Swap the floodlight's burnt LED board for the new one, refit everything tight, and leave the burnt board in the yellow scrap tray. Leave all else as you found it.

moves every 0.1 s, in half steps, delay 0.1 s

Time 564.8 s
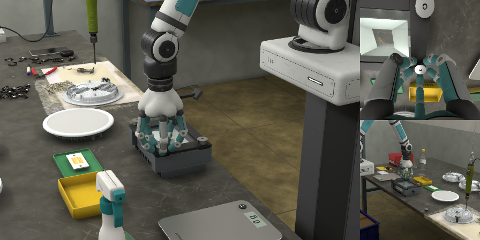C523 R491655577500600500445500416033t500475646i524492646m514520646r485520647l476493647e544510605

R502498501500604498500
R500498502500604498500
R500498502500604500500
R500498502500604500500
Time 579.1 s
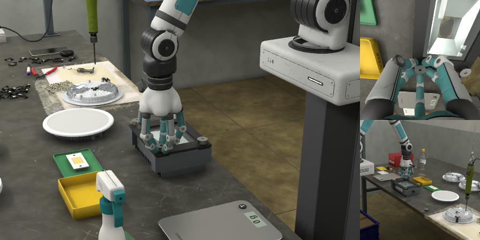C523 R491655577500600500586500449026t500480646i520494646m513518646r488517647l480494646e545510605

R500500502500604500500
R500498502500604500500t500498500i502499500m501501500r499502499l498500500
R502498501500604500500l498499500
R503498503500604500500
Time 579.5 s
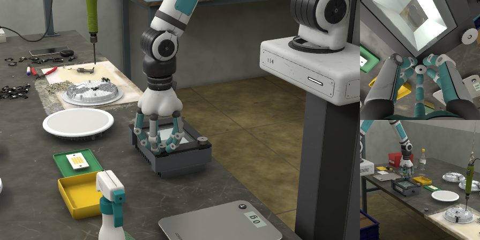C523 R490655577500600500524500403033t500476646i523493646m514520646r486520646l477493646e545510605

R501498504500604500500
R500498502500604500500
R500498502498604500500
R500498502498604500500
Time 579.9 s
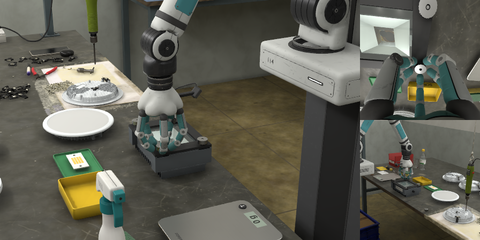C523 R491655577500600500448500414034t500476646i524493646m515520646r485520646l476492646e545510605

R500498502500604500500t500499500
R502500501500604498500
R502500501500604498500
R500498502500604500500
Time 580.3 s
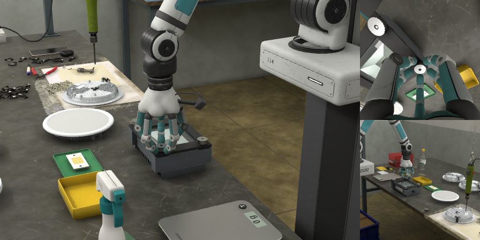C523 R491655577500600500403500477034t500475646i524493646m515520646r485520646l476492646e545510605

R500498502500604500500
R500498502500604500500
R500498502500604500500
R500498502500604500500
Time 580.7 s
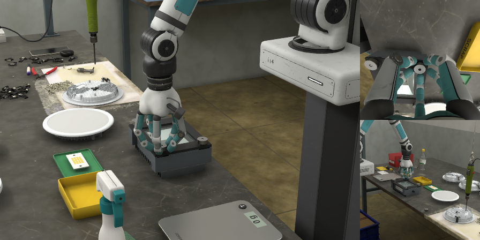C523 R491655577500600500415500553034t500475646i524493646m515520646r485520646l476492646e544510605

R500498502500604500500
R500498502500604500500
R500498502500604500500
R501498504500604500500
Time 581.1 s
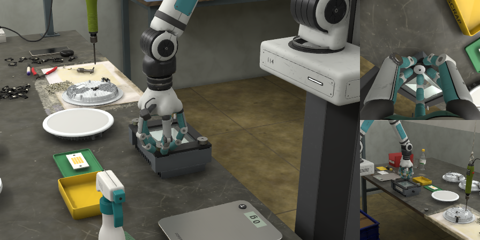C523 R491655577501600500478500597034t500475646i524493646m515520646r485520646l476492646e544510605

R501498504500604502500
R500498502500604502500
R502498501500602500500
R502498501500572500500
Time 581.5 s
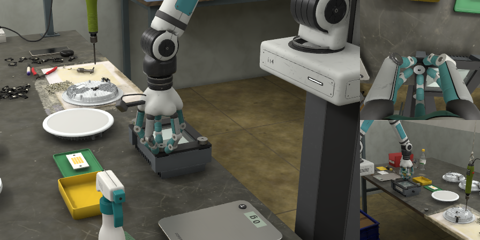C523 R490655577500600500554500584034t500475646i524493646m515520646r485520646l476492646e545510605

R500498502500532500500
hold
hold
hold
R500498502500498500500t500503500i497501500m498498500r502497500l503501500
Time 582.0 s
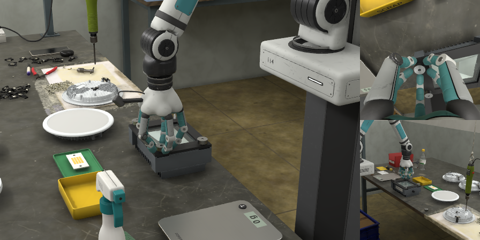C523 R491655577500600500572500570034t500475646i524493646m515520646r485520646l476492646e545510605

R500498502500496500500t500506500i496501500m498497500r504495500l504501500
R502500501498494500500t500507500i496501500r502497500
R502500501498478500500t500504500i496501500m498497500r502496500l504502500
R500498502500458500500t500504500i496501500m498497500r499500500l504502500
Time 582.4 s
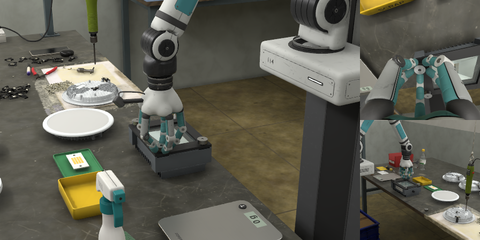C523 R491655577500600499569500573026t500480646i520494646m513518646r488517646l479493646e545510605

R500498502500432500500t500499500i496501500m498497500l504502500
R500498502500410500500t500501500i499500500r501500500l501500500
R501498504500400500500t500504498i495502497m497496497r505495497l505502497
R501498504500398500500t500508496i490503494m494492495r508491495l510505494
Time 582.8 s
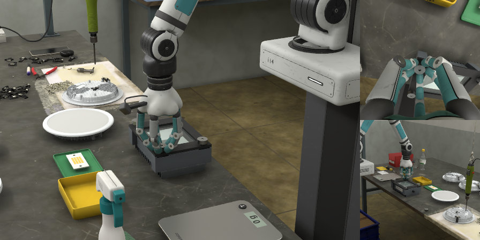C523 R491655577500600500519500598024t500481647i518494647m511516647r487517647l481492647e545510605

R501498504500396500500t500510495i487504493m493489493r509488493l514506492
R501498504500396500500i488504493r507490494
R501498504498398500500
R501498504498398500500m494491494l512507493
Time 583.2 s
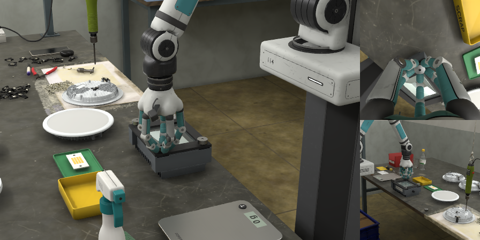C523 R491655577500600500452500588020t500482646i517494646m510515646r489515646l483492646e545510605

R501496504500398500500
R501496504500396500500
R499498504500396500500
R499498504500398502500
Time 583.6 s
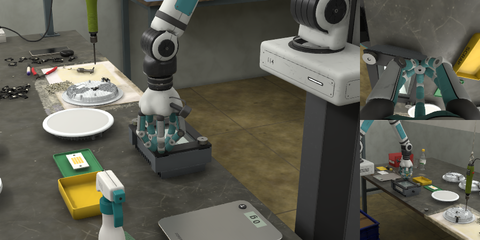C523 R491655577500600500404500529021t500482646i517494646m511515646r489515646l483493646e545510605

R499496504500398502500
R499496504500398500500
R499498502500396500500
R499498502500396500500m493490494r505489494l511506494
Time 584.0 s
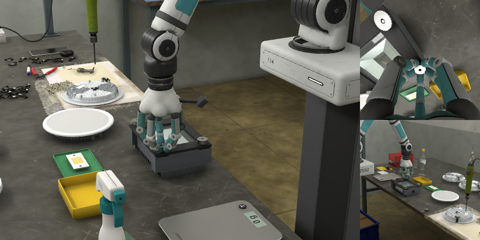C523 R491655577500600500416500445021t500482646i517494646m511515646r490515646l483493646e545510605

R499496502500398500500
R499496502498398500500
R499498502498398500500
R499496502500398502500
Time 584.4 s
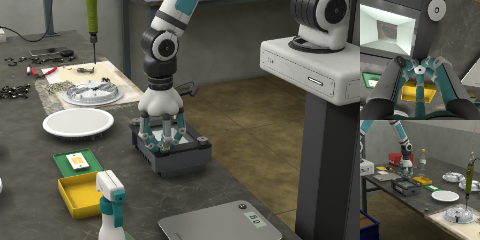C523 R491655577501600499479500402021t500482646i517494646m511515646r489515646l483493646e545510605

R499496502500396502500
R499498502500396500500
R499498502500398500500
R499496502498398500500
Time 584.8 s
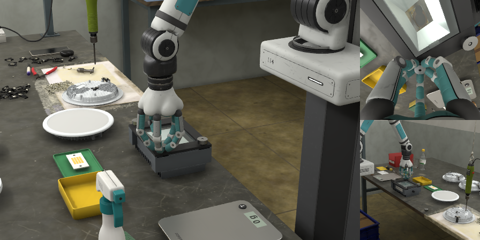C523 R491655577500600500554500416021t500483646i517495646m511515646r489515646l483493646e545510605

R499496502498396500500
R499498502500396502500
R500498502500398502500
R500496502500428500500
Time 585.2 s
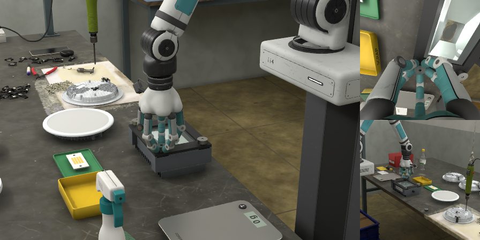C523 R491655577500600500598500478021t500483646i517495646m511515646r489516646l483493646e545510605

R500498502500470500500
Rt500506497i492503496m496491495r504490495l509505495
Ri493503497m497492496r504491496l507504496
Rt500505497i494502497m497493496r503492496
Rt500502498i497501498m498497498r502496498l503502498
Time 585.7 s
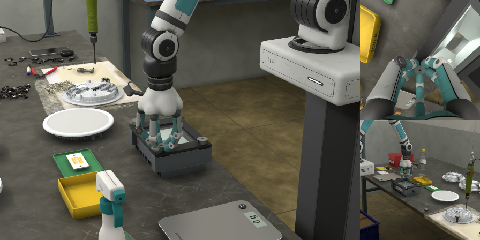C523 R491655577500600500600500501021t500482646i517495646m511515646r489516646l482493646e545510605

R500498502500502500500t500501500i500500499m499500500r501500500l501500500
R500498502500510500500t500499500m500501500r500501500l499500500
R500498502500522500500i501500500r499500500
R500498502498550500500t500499500m500501500r499500500l499500500
R500498502498582500500t500498500i502500500m501501500r498501500l498499500
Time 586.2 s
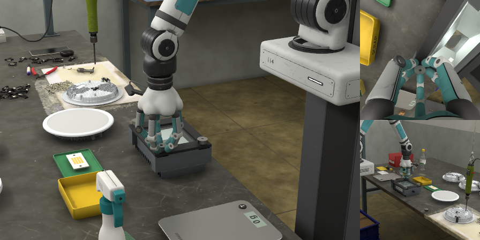C523 R491654577500600500600500492024t500481646i518494646m512517646r488517647l481493647e545510605

R500498502500600500500t500496500i504499500m503504500r497503499l496498500
R502498501500604500500m503504499
R502498501500604500500t500497500m502502500r499501500l497499500
R500498502500604498500t500498500i502499500r500501500l498500500
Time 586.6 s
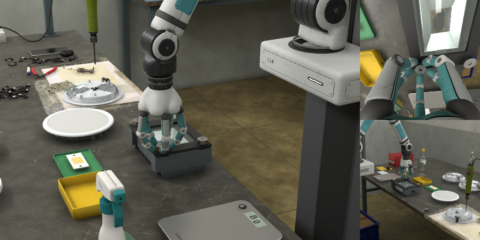C523 R491654577500600500572500430031t500478646i521494646m514520646r486519646l478491647e545510606

R500500502500604498500r500500501l499501500
R500500502500604500500t500499500
R500498502500604500500
R500498502500604500500i501499501
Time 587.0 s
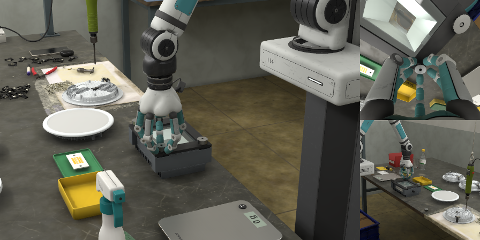C523 R491655577500600500501500400034t500476646i523493646m515520646r485520647l476492647e545510605

R500498502500604500500
R500498502500604500500
R500498502500604500500
R502498501500604500500
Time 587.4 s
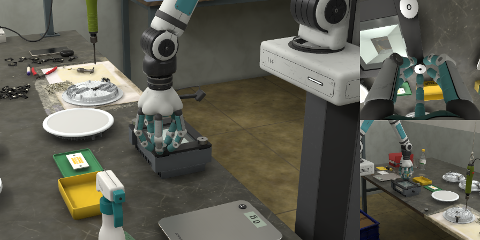C523 R490654577500600500429500429034t500475646i524492647m515520646r485520647l476492647e545510605

R502498501498604500500
R501498504498604500500
R501498504500604500500
R500498502500604498500
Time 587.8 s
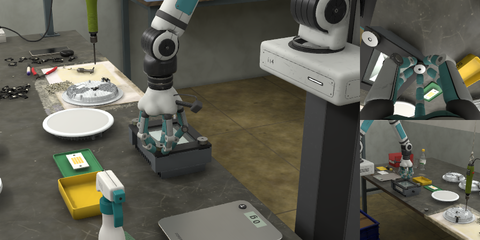C523 R491654577500600500400500500034t500475646i524492647m515520646r485520647l476492647e545510606

R500500502500604500500
R500500502500604500500
R502498501500604500500
R500498502500604500500
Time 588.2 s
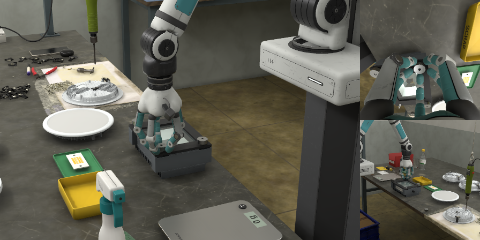C523 R491655577500600500430500571034t500475646i524492647m515520646r485520647l476492647e545510605

R500498502500604500500
R500498502500604500500
R500498502500604500500
R500498502500604500500
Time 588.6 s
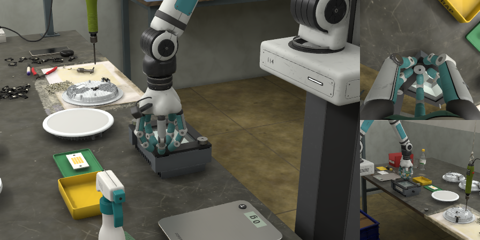C523 R491655577500600500502500600034t500475646i524492647m515520646r485520647l476492647e545510605

R500498502500604500500
R500498502500584500500
R502498501500542502500
hold
